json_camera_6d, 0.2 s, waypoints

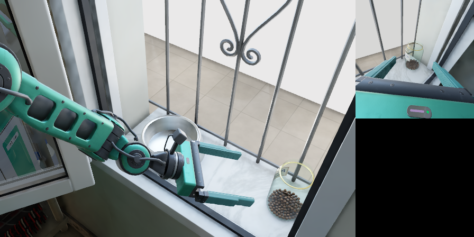R 155 144 844, 93 20 30, 8 69 -72, 128. Camera 840, 1 -72 -69
{"arm": {"position": [0.155, 0.144, 0.844], "rotation": [0.357, -0.691, -0.629, 0.082, 0.693, -0.716], "gripper": 0.128}}

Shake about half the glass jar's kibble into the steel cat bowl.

{"arm": {"position": [0.163, 0.146, 0.848], "rotation": [0.357, -0.691, -0.628, 0.082, 0.693, -0.716], "gripper": 0.119}}
